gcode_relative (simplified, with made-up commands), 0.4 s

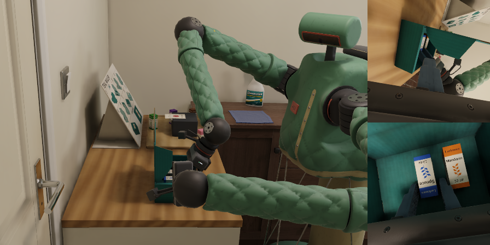R 701 199 24, 52 -11 -85, -21 -98 0, 38. L 765 375 124, -8 -93 -37, -3 -37 93, 0. Camera 1033 1337 647, -27 -90 -33, -96 27 4

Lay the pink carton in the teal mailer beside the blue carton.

T1 G91 G1 X-9.2 Y2.1 Z16.2 A0.0 B0.0 C0.0 S41.8
T2 G91 G1 X0.3 Y0.1 Z-0.3
